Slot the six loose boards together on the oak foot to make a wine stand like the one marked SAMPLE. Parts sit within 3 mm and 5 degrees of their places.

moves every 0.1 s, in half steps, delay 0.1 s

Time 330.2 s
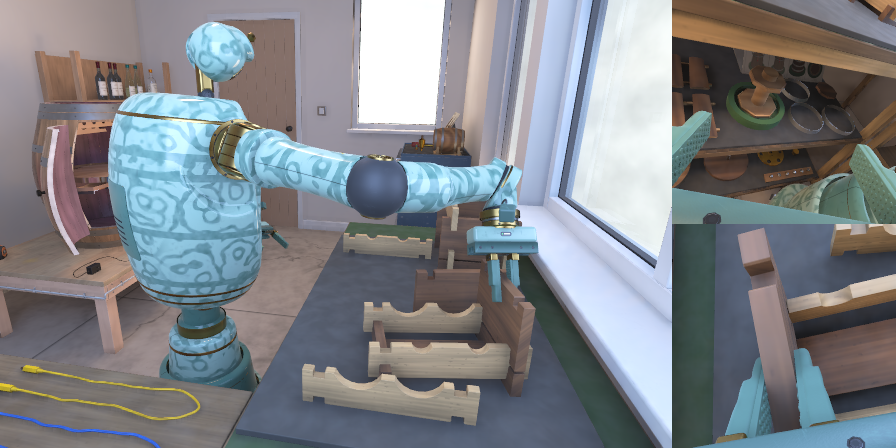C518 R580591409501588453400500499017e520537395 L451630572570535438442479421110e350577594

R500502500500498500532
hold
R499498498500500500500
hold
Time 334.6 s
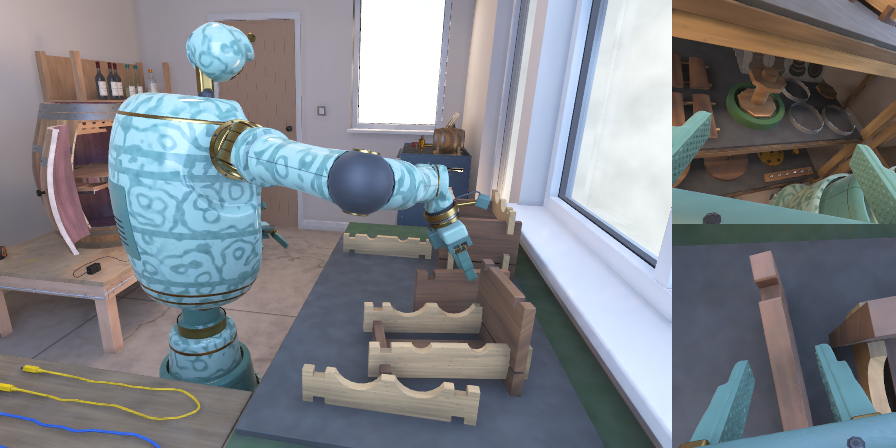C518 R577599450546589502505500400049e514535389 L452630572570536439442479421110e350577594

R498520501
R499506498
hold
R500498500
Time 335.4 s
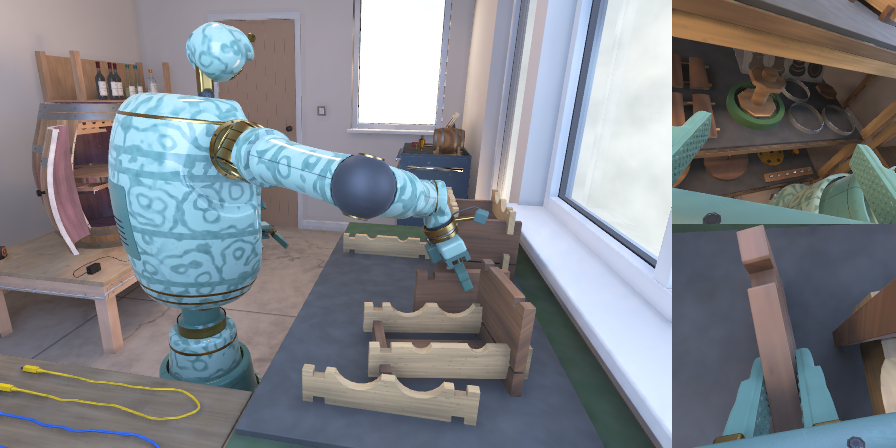C518 R577603450546589502505500400017e515535389 L452630572570536438442479421110e350577594

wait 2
R500496500
R498478501
R498456501
R500432500500508500500
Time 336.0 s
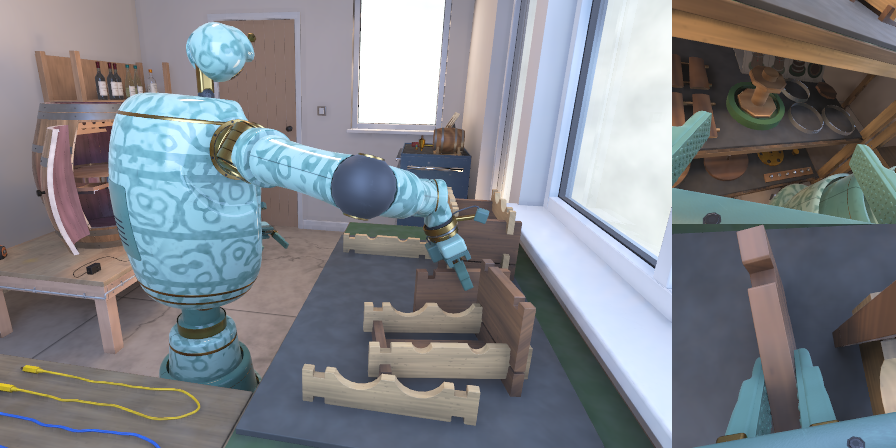C518 R577600450546589502505500400017e514534389 L452630572570536438442479421110e350577594

R501414502500518500500
R504404505500526500500
R504406505500530500500
R505404503499532498500
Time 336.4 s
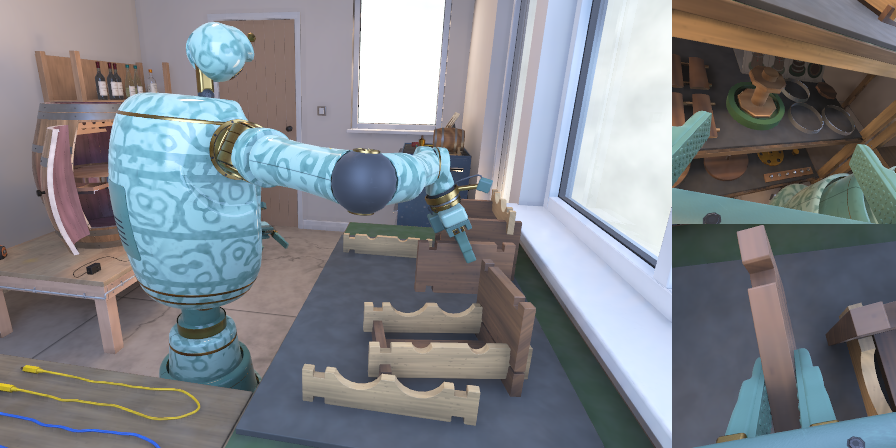C518 R577582451545589496491500400017e517534391 L452630572570536438442479421110e350577594

R505404503499532498500
R505406506502530499500
R505412506502528499500
R504432505499518498500
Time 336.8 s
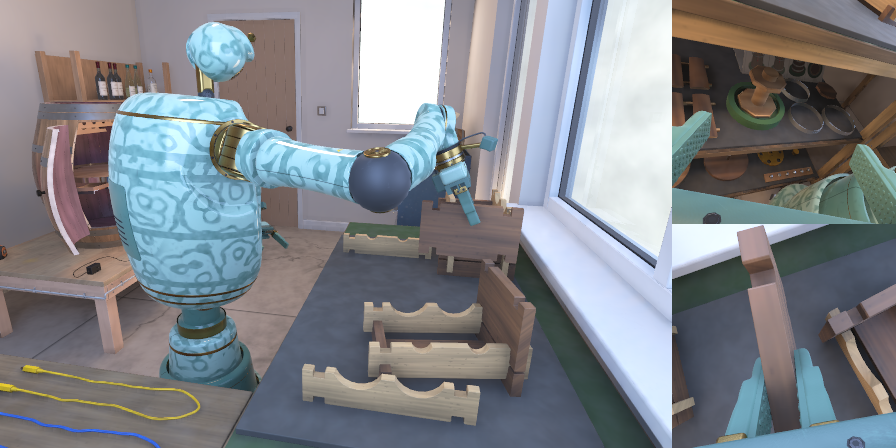C518 R578562452543589486469501405017e523534398 L452630572570536439442479421110e350577594

R503452503499508498500
R501474502
hold
hold
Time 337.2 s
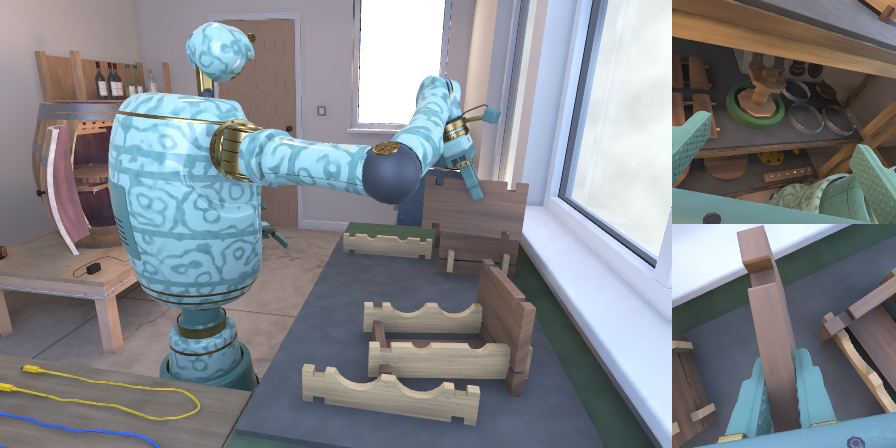C518 R579554452543589483463500407017e526533401 L452630572570536438442479421110e350577594

hold
hold
R497498500
hold
R497498500
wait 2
R499498498
B500503493
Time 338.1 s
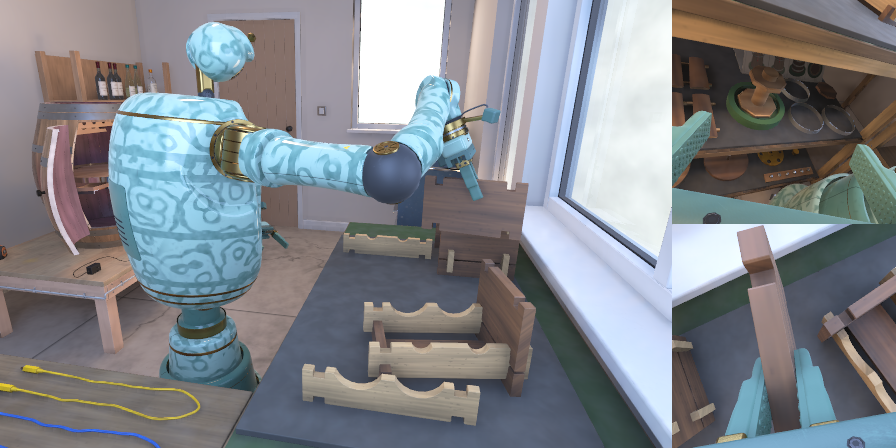C518 R578554452543589483463500407017e525533401 L452630572570536438442479421110e350577594

B500510480
B500517465
B499522452
B499527443
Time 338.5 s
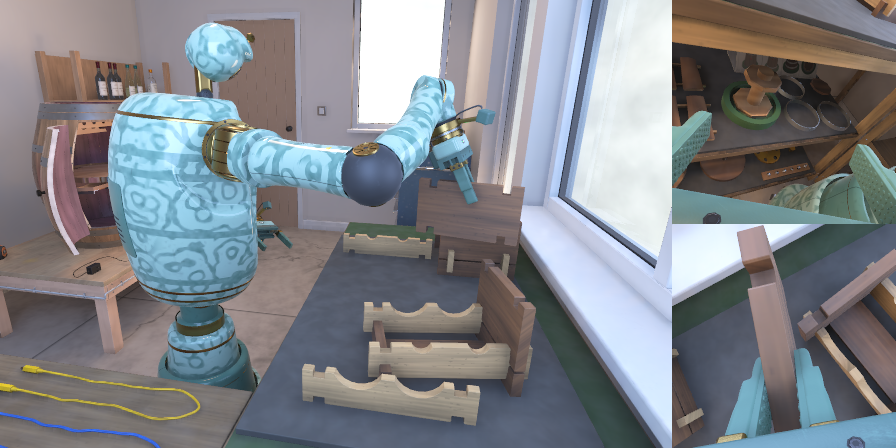C518 R570554442541589479454500411017e513533396 L456630574564536432435479427110e356577605

B500532434
B501534429
B500535427
B500534429
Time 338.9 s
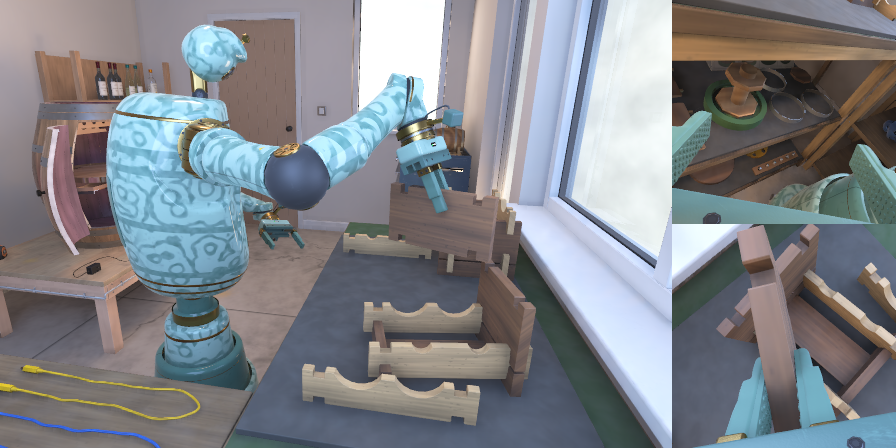C518 R549554423536589471437500423017e483533390 L465630575548535420421479443110e374577627

B500531433
B500528441
B500524450
B500518462
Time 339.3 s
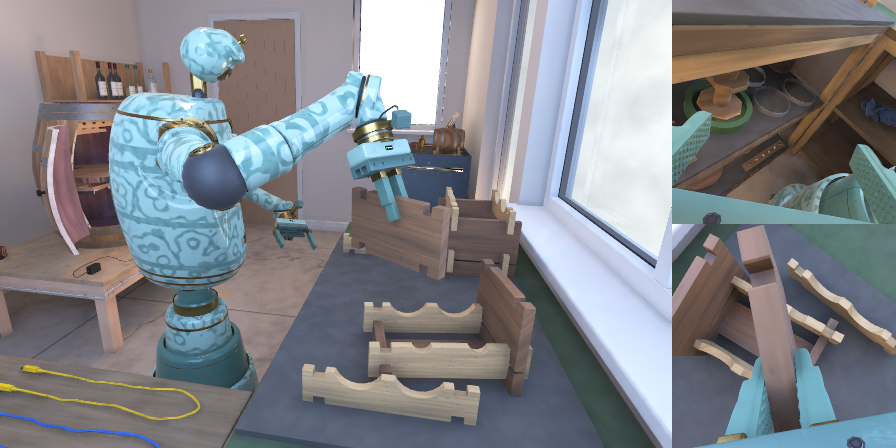C518 R529554410530589465424500435017e458533389 L473630575533535413412479458110e393577642

B499511477
B499505491
hold
hold
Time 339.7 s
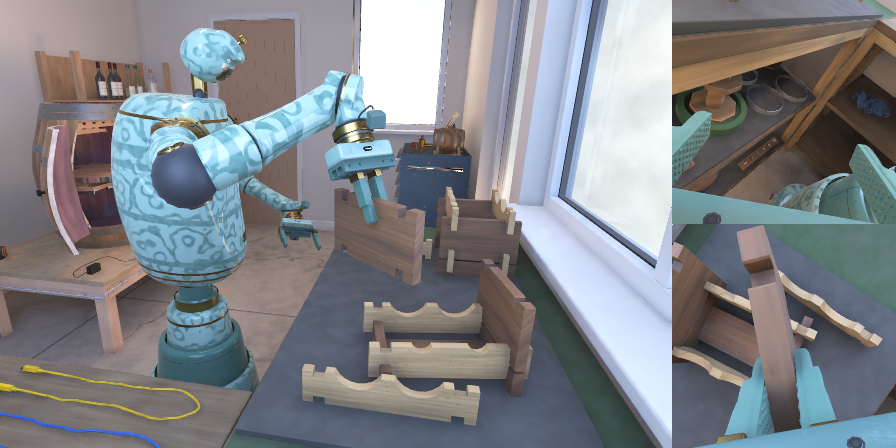C518 R523554407529589464421500439017e452533390 L475630575529536411410479462110e398577645

hold
hold
hold
R501512502500508500500
R505528503500516500500
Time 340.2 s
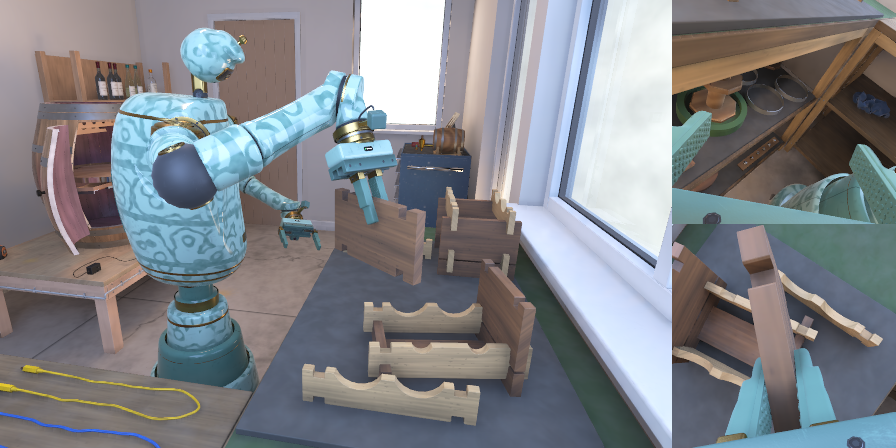C518 R523554408528589464421501439017e452533390 L475630575530536411410479462110e398577645

R508536504500524500500
R508536504500532500500
R505536503500536500500
R505536503500536500500
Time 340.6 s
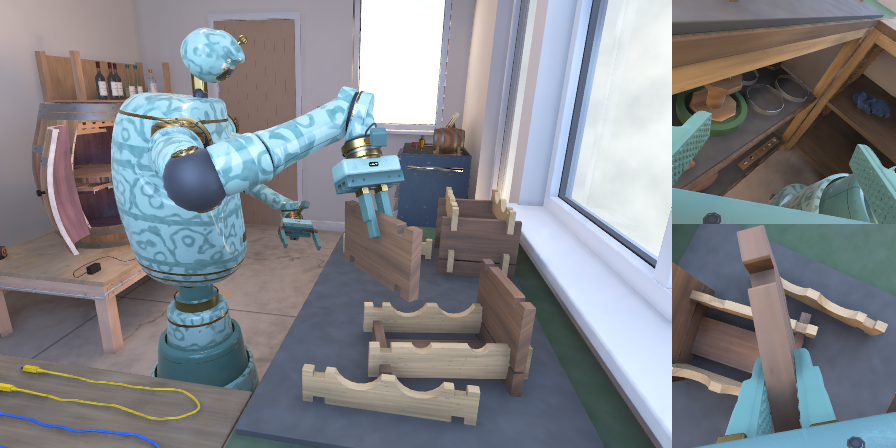C518 R525563408520589459410500457017e457534392 L475630575530536411410479462110e398577645

R504538505500536500500
R505536506500536500500
R505536506500536500500
R504536505498532501500
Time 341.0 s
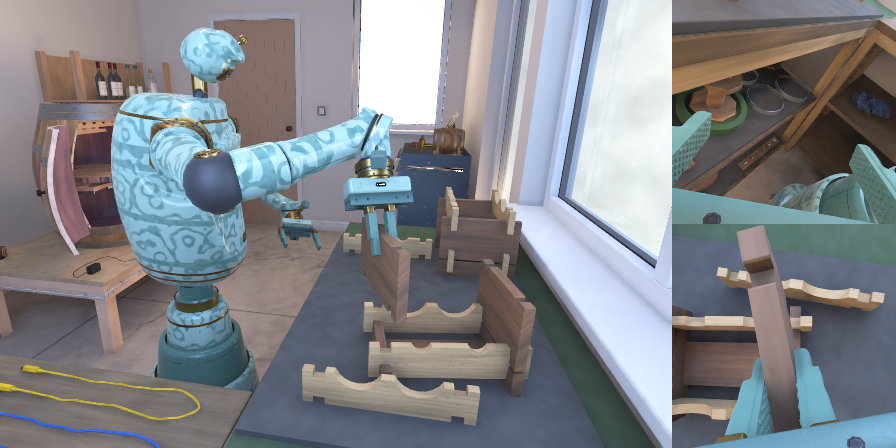C518 R527571409508589455401500483017e463536396 L475630575530536411410479462110e398577645

R503536503500524500500
R501530502500514500500
R498518501500506500500
hold
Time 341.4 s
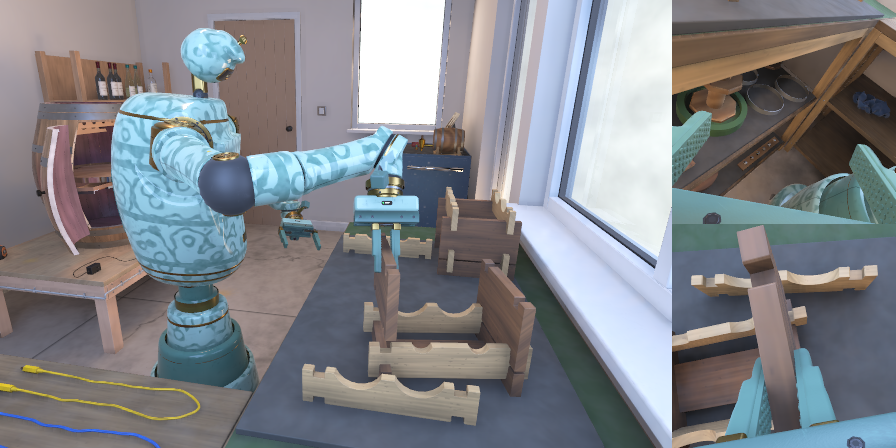C518 R527579410500589453400500499017e465537398 L475630575530536411410479462110e398577645

hold
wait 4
R497496500
hold
R499498498
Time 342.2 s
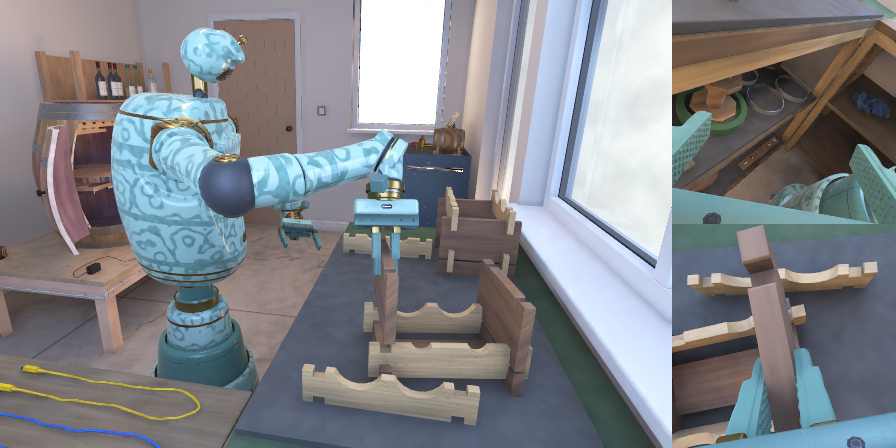C518 R527579410500589454400500499017e465537397 L475630575530536411410479462110e398577645

hold
hold
R497514500
R496530498
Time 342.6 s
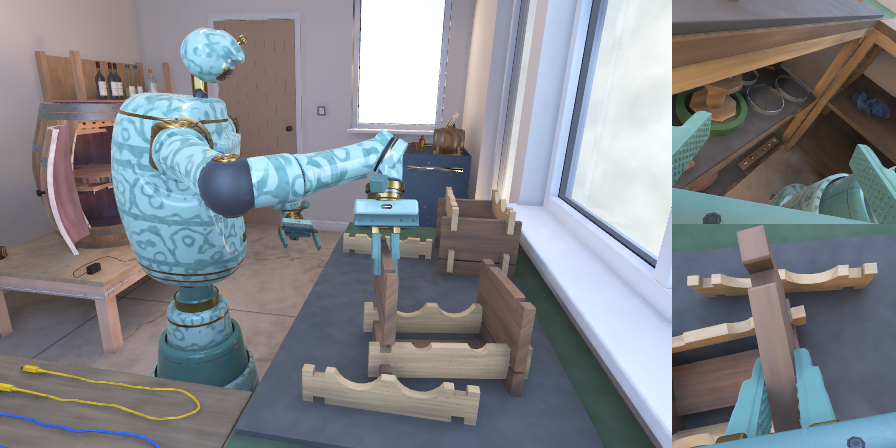C518 R527579409500589454400500499017e465538397 L475630575530536411410479462110e398577645

R497532500
R498526501
R498524501
R498522501
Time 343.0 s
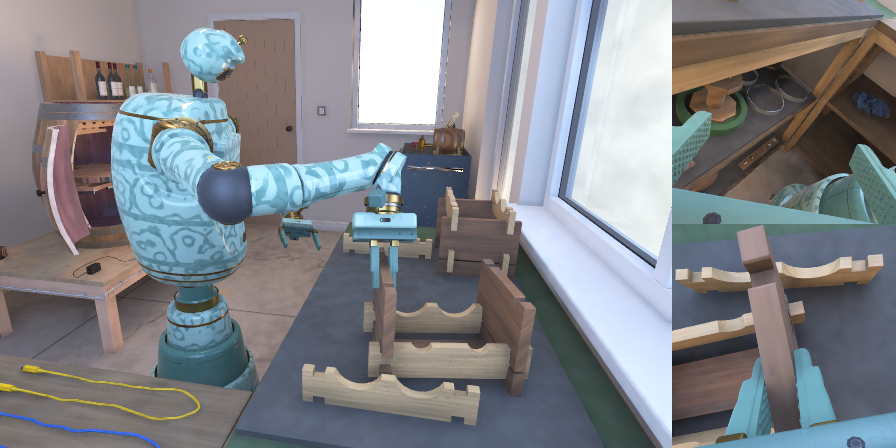C518 R527587409500589454400500499017e464541397 L475630575530536411410479462110e398577645

R498520501
R500518500
R500510500
hold
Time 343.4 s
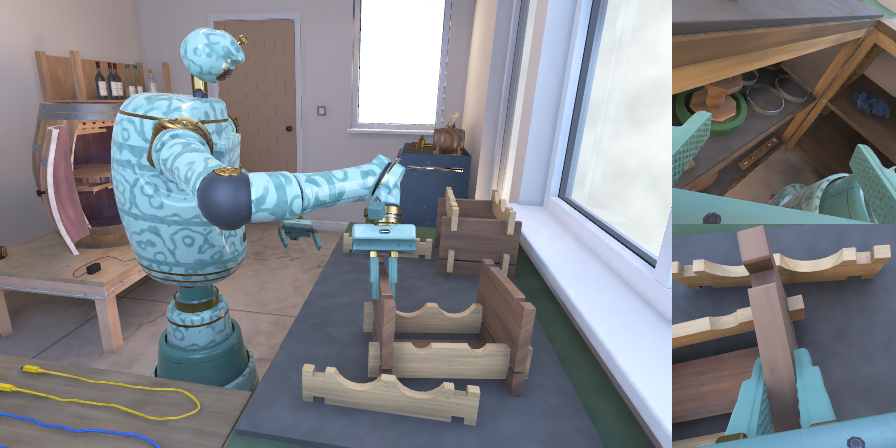C518 R527591409500589454400500499017e464543397 L475630575530536411410479462110e398577645

hold
R500502500500500500532
R497500500
hold
R500496500
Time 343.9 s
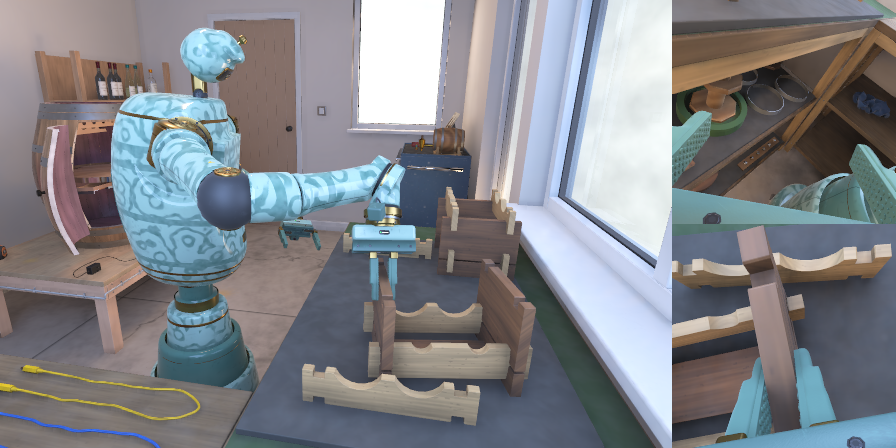C518 R527591409500589454400500499017e464543397 L475630575530536411410479462110e398577645

R500474500
R498448501
R499424511
R502418527500498500500
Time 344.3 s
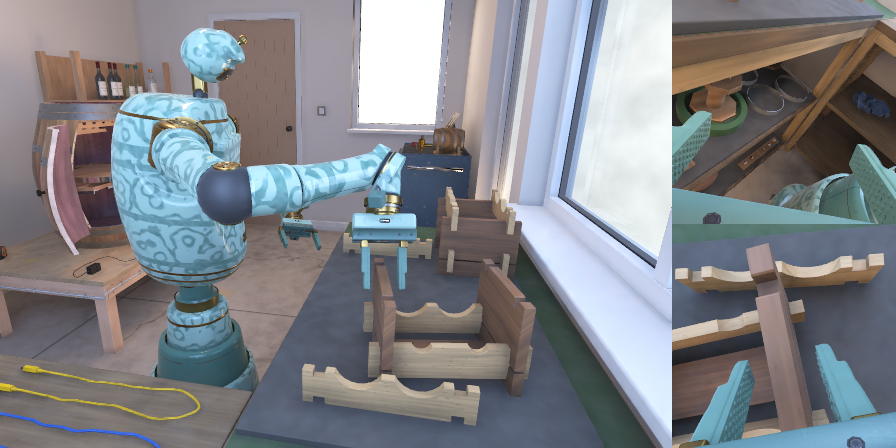C518 R527581410501589454400500499049e465538397 L475630575530536411410479462110e398577645

R506440560501490502500e528450518
R512468589501484502500e541454530
R514486603500478500500e544466536
R515496605500472500500e546482542
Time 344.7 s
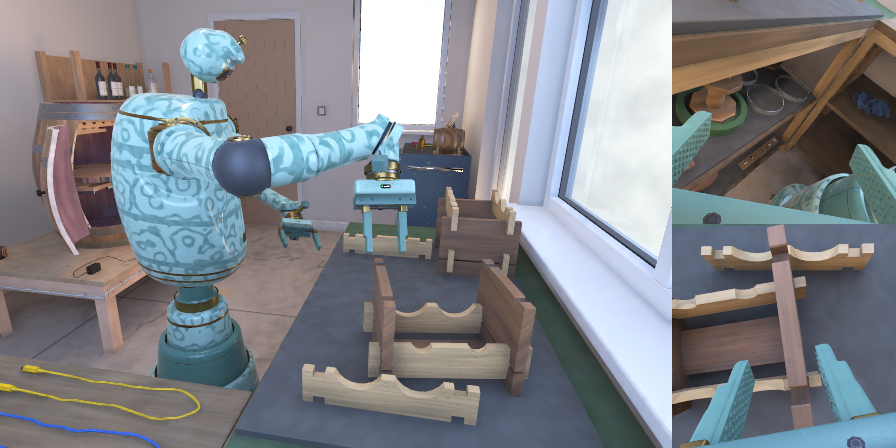C518 R529572427506589454401500487049e473529403 L475630575530535411410479462110e398577645

R514498603503468500500e543492542
R514500606503466500500
R517500606503466500500
R515500608503466500500
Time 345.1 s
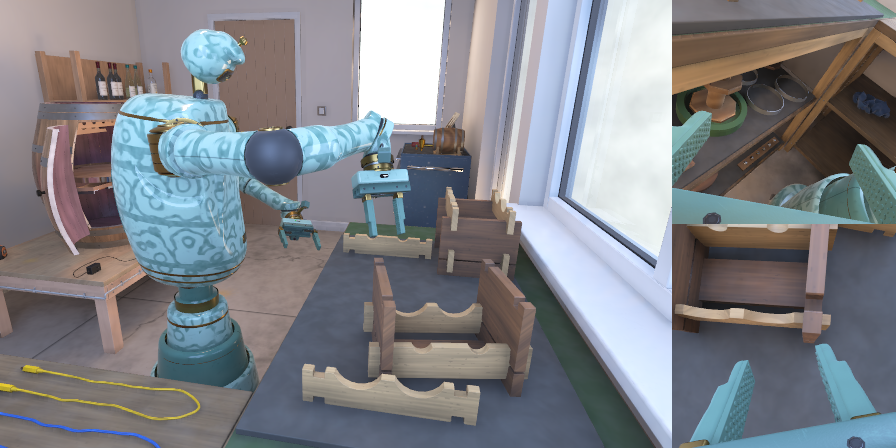C518 R533572450516589458407500464049e482528414 L475630575530536411410479462110e398577646

R514500606503466500500
R514500606503466500500
R515500608503466500500e538518570
R514500606501468502500e534522571
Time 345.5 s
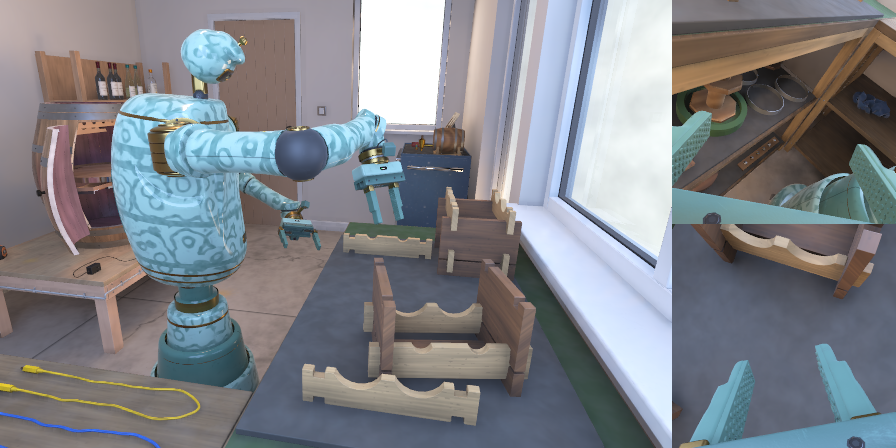C518 R536572474526590464419500441049e491530428 L475630575530536411410479462110e398577645

R514502606503466500500
R515504608503466500500
R515508608502466499500
R514510606502466499500
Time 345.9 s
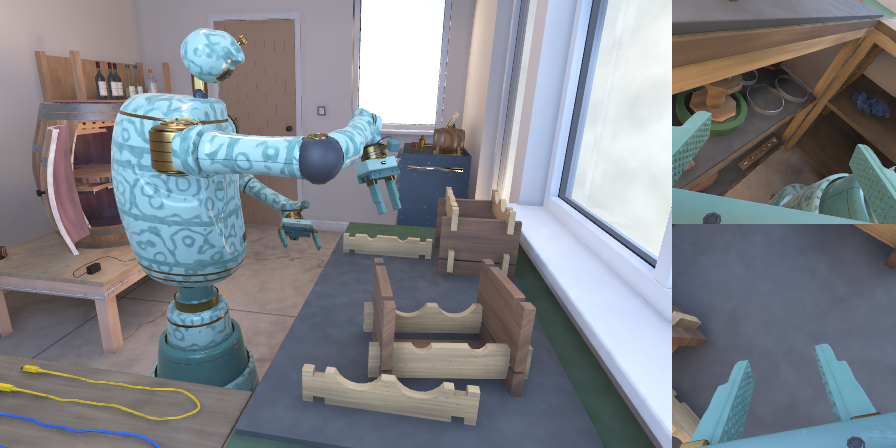C518 R539573498533590472436499423049e497535445 L475630575530536411410479462110e398577645

R514514606503466500500e509544582
R515518605503466500500e503552587
R514526603502466499500
R514536601502466499500
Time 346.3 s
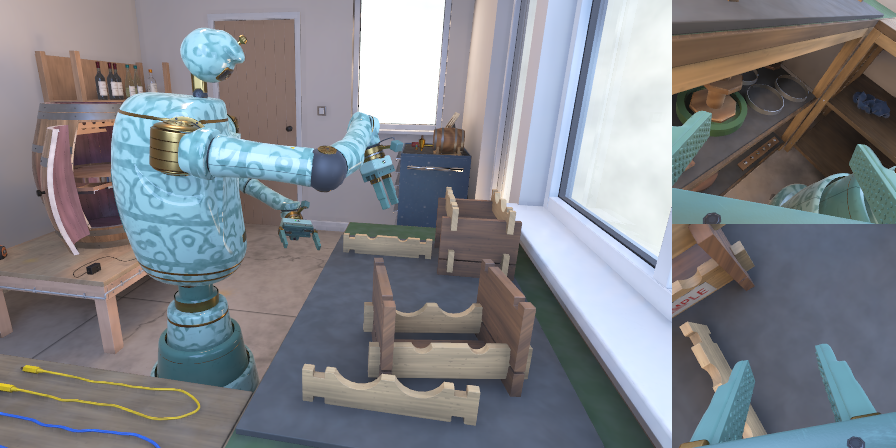C518 R542578521537591482458499409049e498544464 L475630575530536411410479462110e398577645

R512546595502466499500
R511558588502470499500
R508572569502476499500e476550555
R507580549502482499500
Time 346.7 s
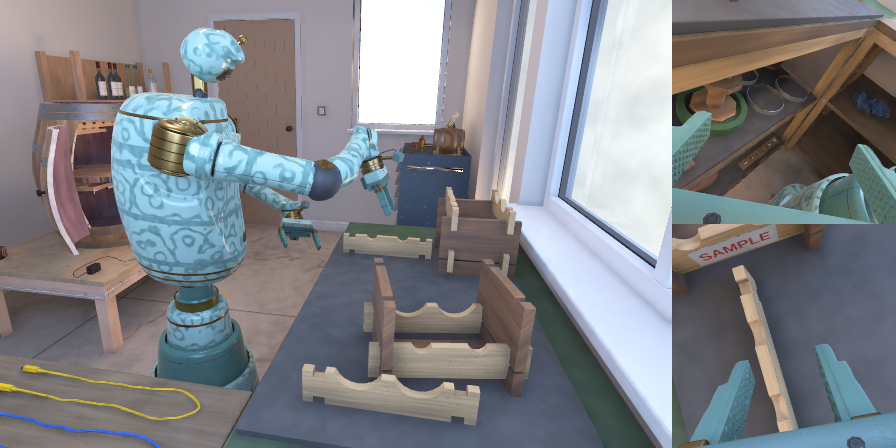C518 R544590540539591491479499402049e494554479 L475630575530536411410479462110e398577645

R505572527502490499500
R502556509
R502530499
R500512497
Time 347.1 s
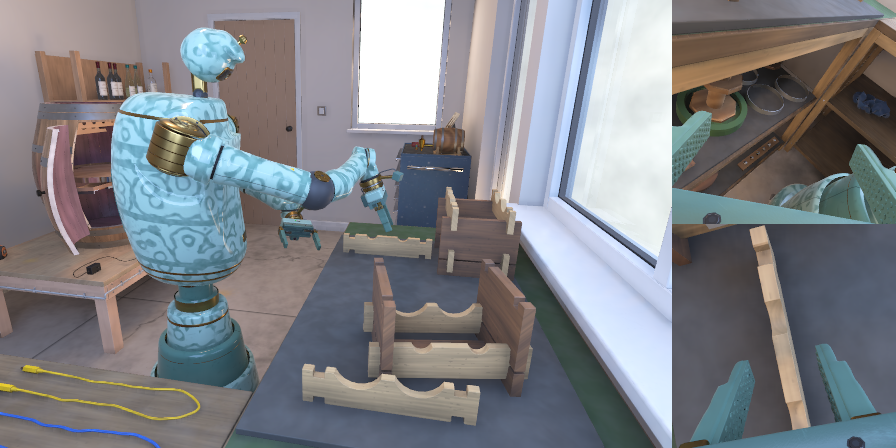C518 R545602544540591493483500401049e491559482 L475630575530536411410479462110e398577645

hold
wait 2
R500498500
R500508500
R501528502
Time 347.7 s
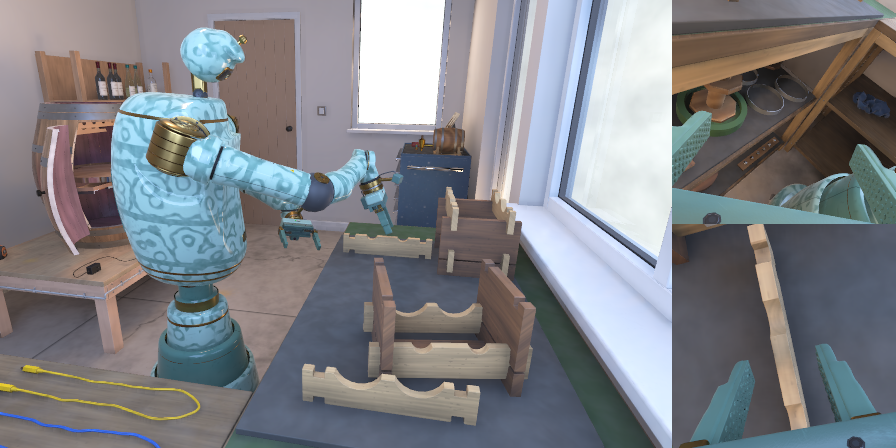C518 R545603544540591493483500401049e491560482 L475630575530536411410479462110e398577645

R501546502
R501558502
R501556502
R500540500
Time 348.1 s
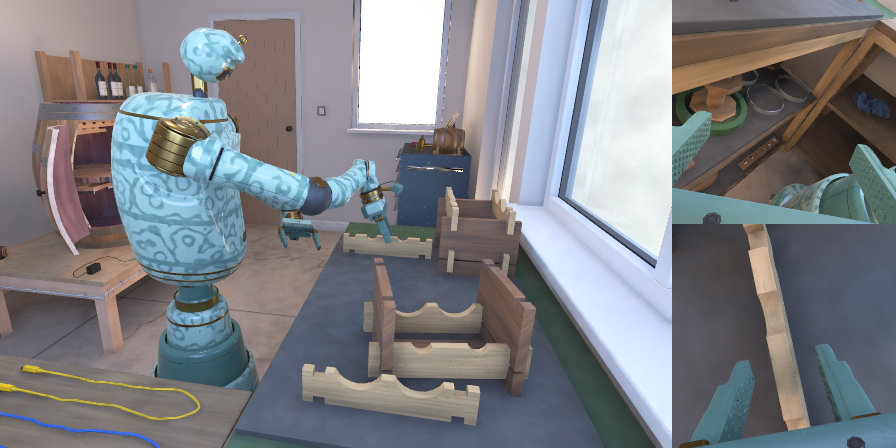C518 R545613544540591493483500402049e489563484 L475630575530536411410479462110e398577645

R499522498
R499508498
hold
hold
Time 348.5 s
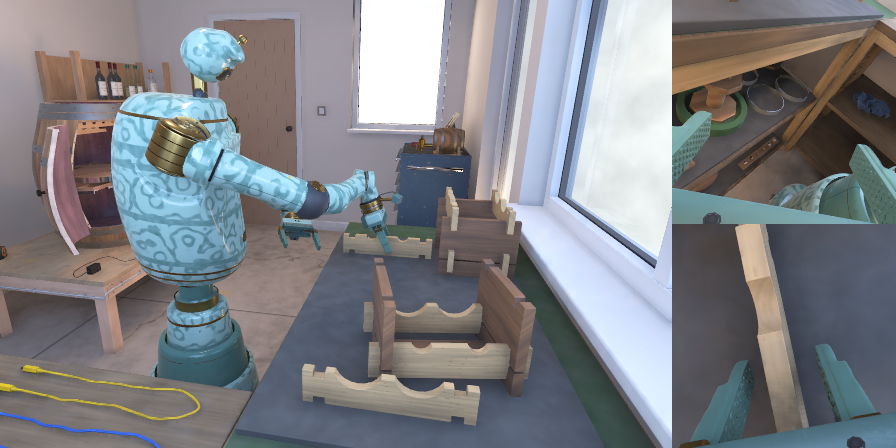C518 R545618544540591493483500401049e488565484 L475630575530536411410479462110e398577645

hold
R500498500500500500460
R500498500500500500460
R500498500500500500460
R500500500500500500484
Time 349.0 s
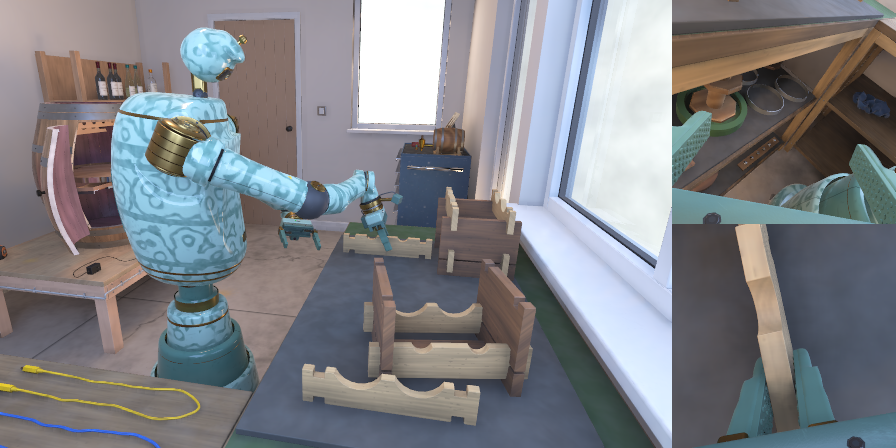C518 R545618544540591493483500402014e488565484 L475630575530536411410479462110e398577645

hold
hold
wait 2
R499484498
R499458498
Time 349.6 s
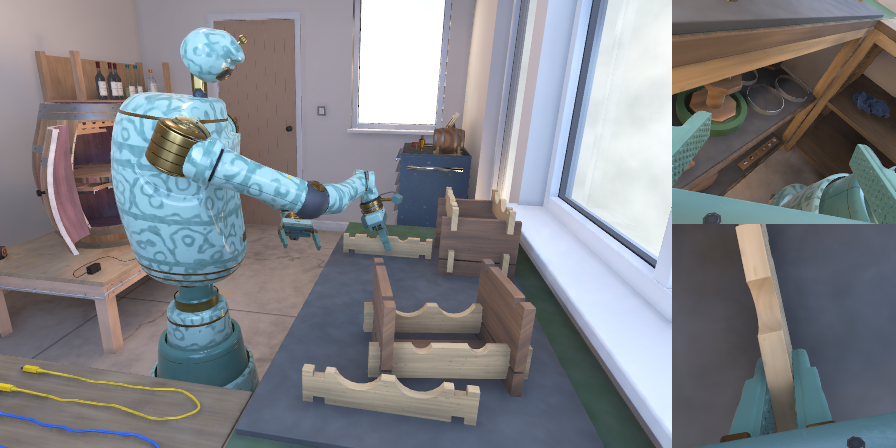C518 R545617544540591493483500401014e488564484 L475630575530535411410479462110e398577645

R500426500
R500402500
R500388500500500500500
R499386498
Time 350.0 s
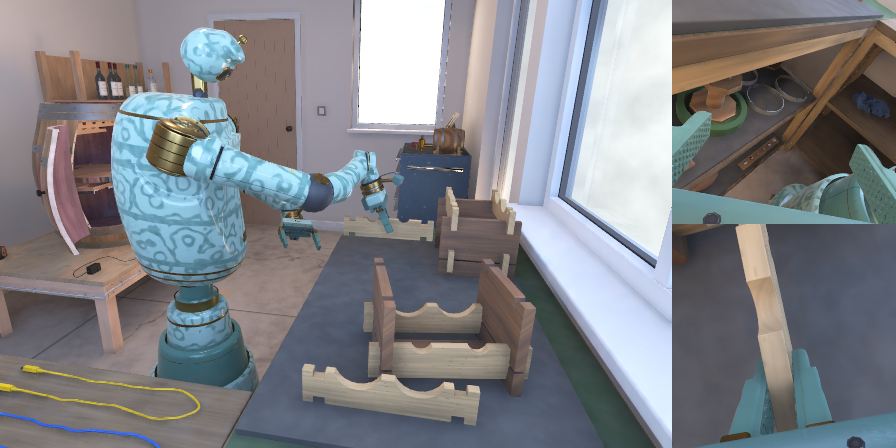C518 R545597544540591493483500401014e492557483 L475630575530535411410479462110e398577645

R499388490
R499392474
R501404449
R506422424
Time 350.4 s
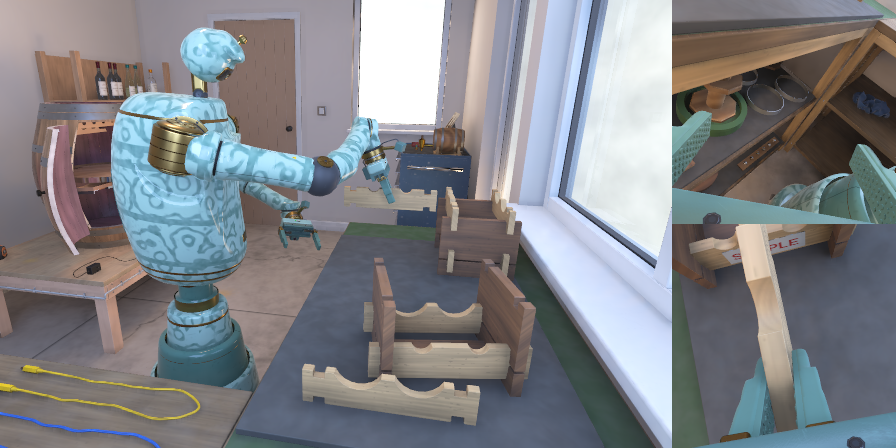C518 R545575538541591494483500401014e496548478 L475630575530535411410479462110e398577645

R507440405
R506454395498498501500
R508466391498496501500
R508474391
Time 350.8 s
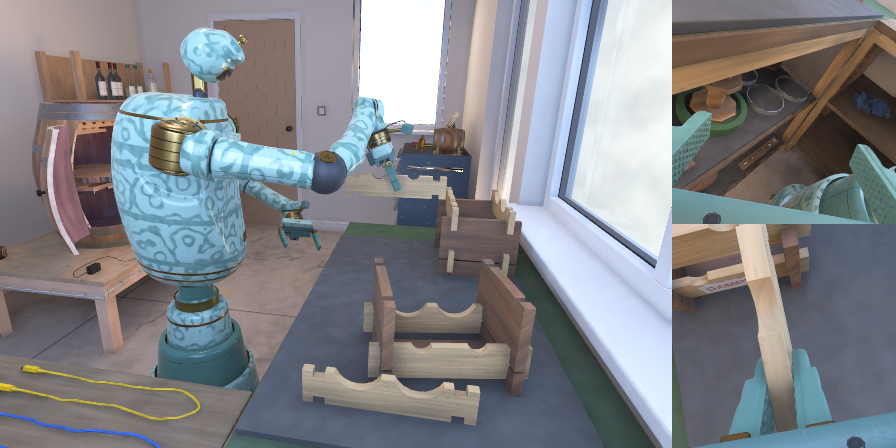C518 R547564517541591494485501401014e498544459 L475630575530535411410479462110e398577645

R507482387498496501500
R507486384498496501500
R508490386498496501500
R508494386500496500500e473518421
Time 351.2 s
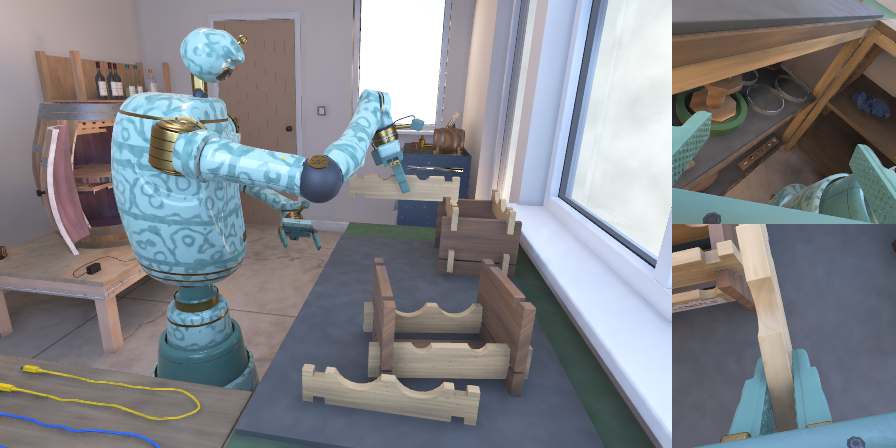C518 R549561493541591495488500401014e495544439 L475630575530535411410479462110e398577645

R507496387500496500500e468522425
R507498387498496501500e466518432
R508498389498496501500
R508498389500496500500
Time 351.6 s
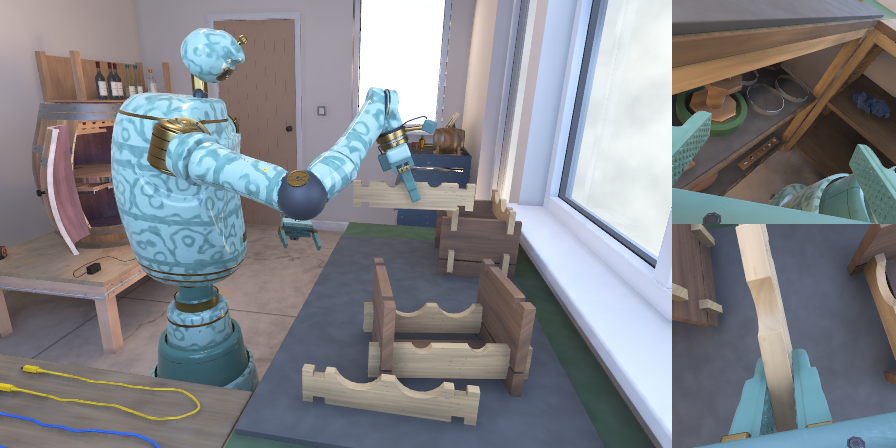C518 R551561468540591497492500400014e487549424 L475630575530536411410479462110e398577645

R507498387499496498500
R507498387499496498500
R508498389500496500500e465514462
R509498390500496500500e473510471
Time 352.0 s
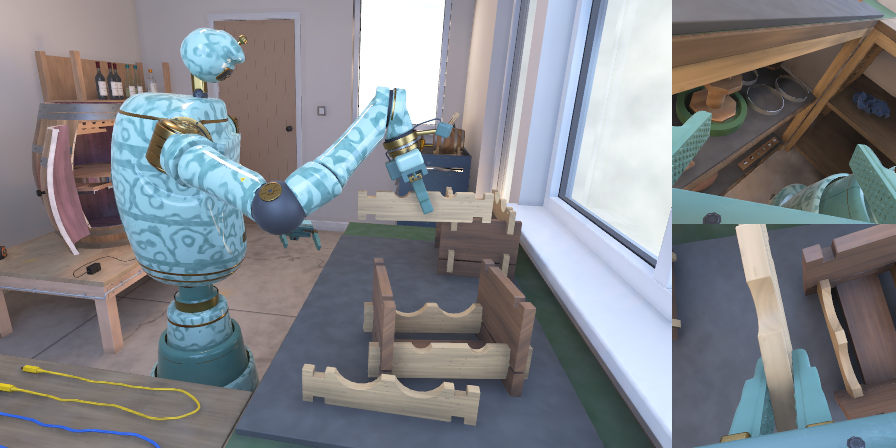C518 R552561444541591499495501400014e479551413 L475630575530536411410479462110e398577645

R508498389497496500500e473506471
R507498387497496500500e475502474
R508498389499496498500
R506502390
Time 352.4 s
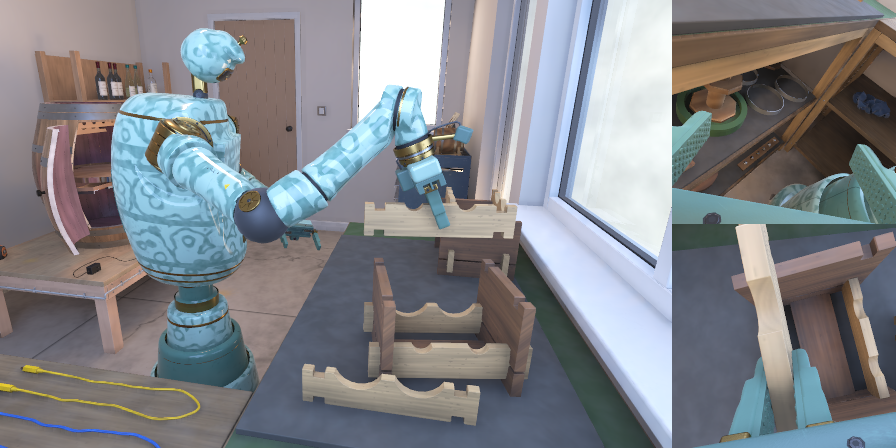C518 R554561419540591500499501400014e474552408 L475630575530536411410479462110e398577645

R508512391499498498500
R507524394499498498500
R506538417
R503546451
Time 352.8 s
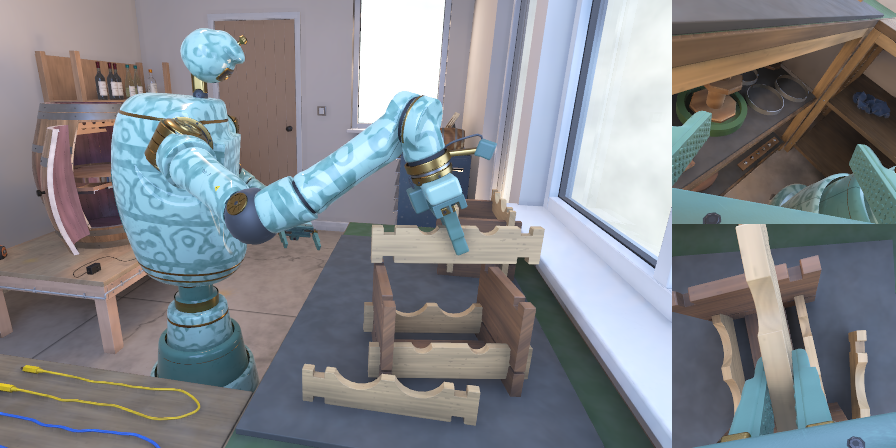C518 R556567397540591501501501400014e471552405 L475630575530536411410479462110e398577645

R502536480
hold
R498502501
hold
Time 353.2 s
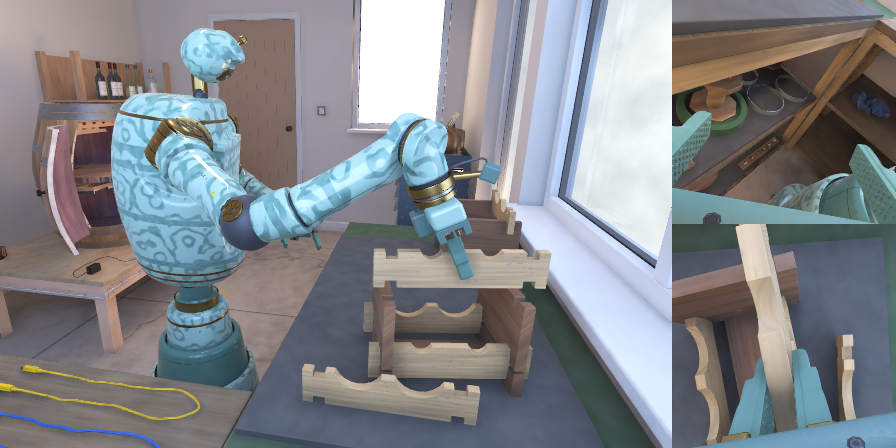C518 R556572395541591500501500400014e470554405 L475630575530536411410479462110e398577645

hold
R498516501500498500500
R498532504
R497536503
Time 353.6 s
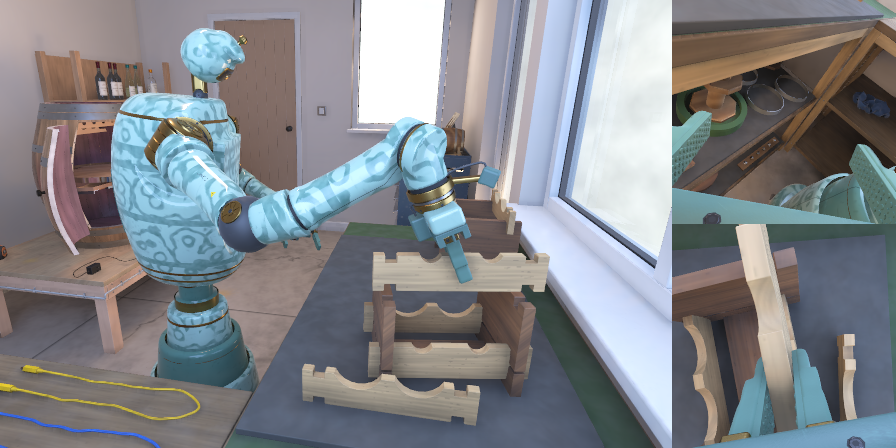C518 R556575395541591501502500400014e469556404 L475630575530536411410479462110e398577645

R498532501500500503500
R498528501
R498524501500500500500
R498522501
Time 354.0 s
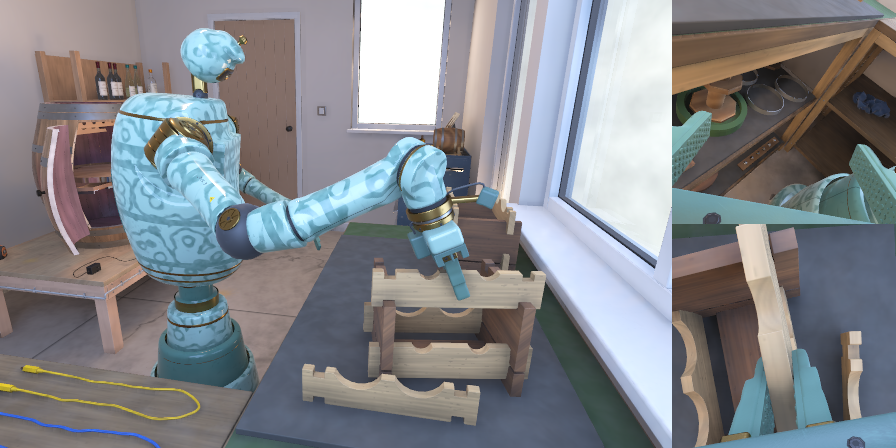C518 R556582395540592501501500400014e467559405 L475630575530536411410479462110e398577645

R500520500
R500512500
R498504501
hold
hold
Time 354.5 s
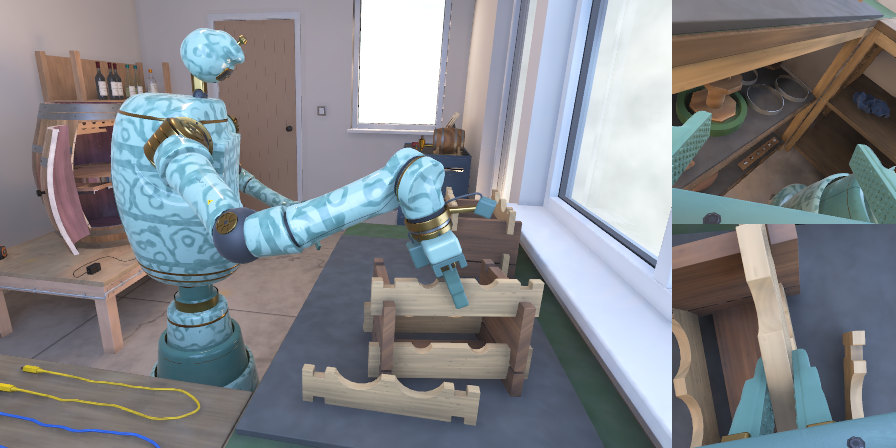C518 R556584395540592501501500400014e466560405 L475630575530536411410479462110e398577645

R500502500500500500535
hold
R500500500
R498492501
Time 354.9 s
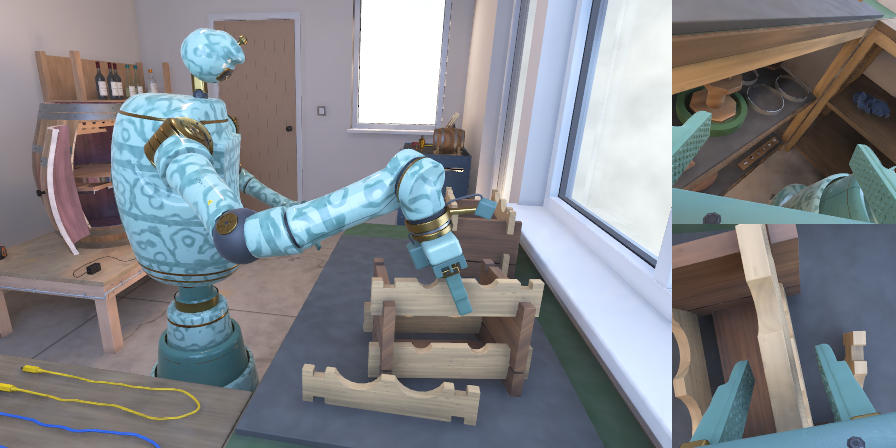C518 R556585395540592501501500400049e467560405 L475630575530536411410479462110e398577645

R498470501
R500446503
R502424514500498500500e525470508
R505416527500496500500
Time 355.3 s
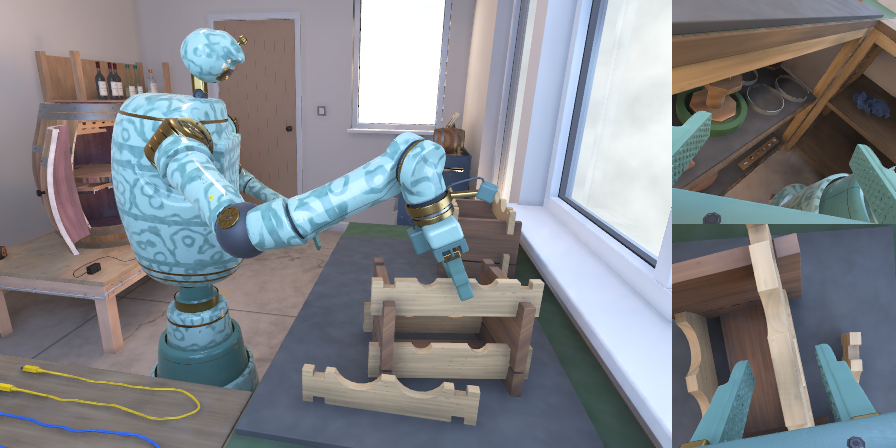C518 R556574396540592501502500400049e469556405 L475630575530536411410479462110e398577645

R508436538500496500500
R508466540500496500500
R504488526
hold
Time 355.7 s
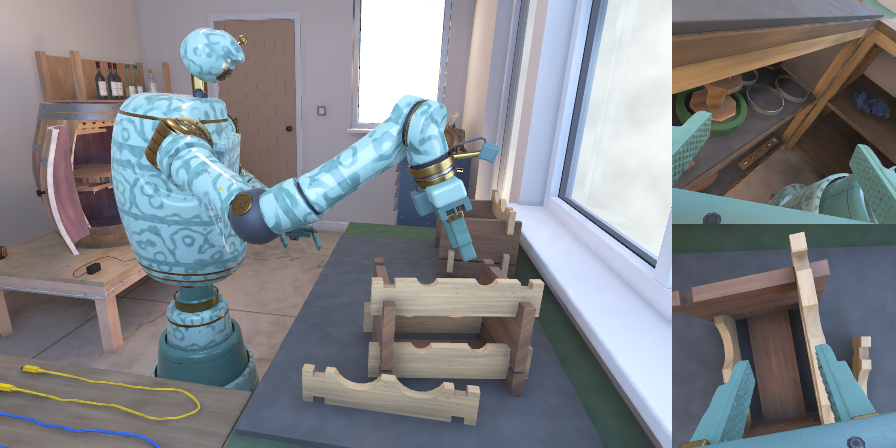C518 R557565404540591502505500400049e473552407 L475630575530535411410479462110e398577645

R500500500
hold
B500500499
B496501489
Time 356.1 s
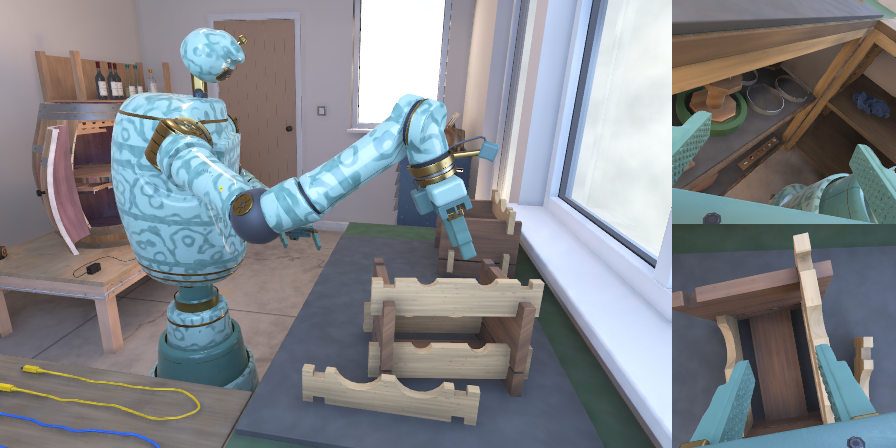C518 R557565403540591502505500400049e473552407 L475630575530536411410479462110e398577645

B490502473
B484503457
B479504445
B477504441
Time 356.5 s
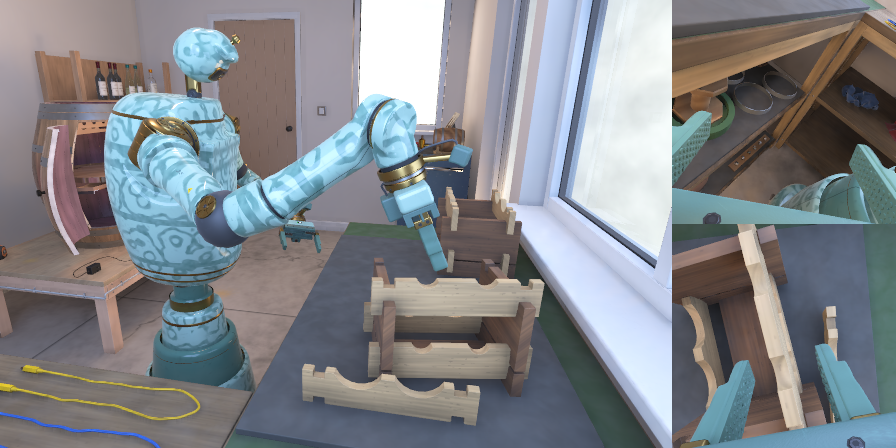C518 R536565386540591497493500400049e453552400 L474630566519536408406479473110e406577645

B479504443
B483503454
B488502469
hold
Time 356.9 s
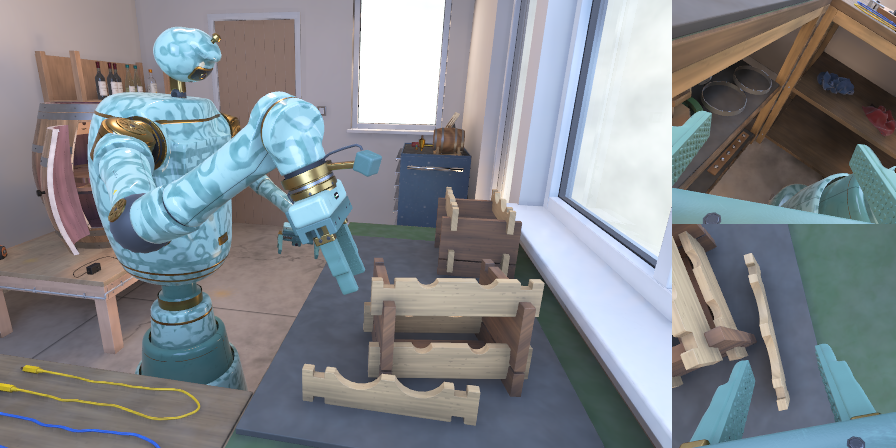C518 R508565370540591492479500402049e428552395 L472630557506536407403479486110e416577644

R501500502
hold
hold
hold
